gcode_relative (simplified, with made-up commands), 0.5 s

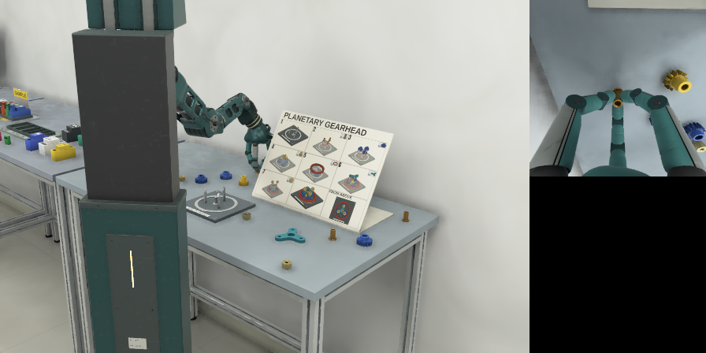R 607 -231 40, 0 0 -100, -39 92 0, 9, tips 0 -13 152, 11 7 152, -11 6 151. Base. Camera -1446 -425 745, 94 8 -34, 9 -100 1

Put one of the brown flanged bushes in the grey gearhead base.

G91 G1 X-36.8 Y56.3 Z57.2 A-0.2 B0.1 C9.7 S0.0
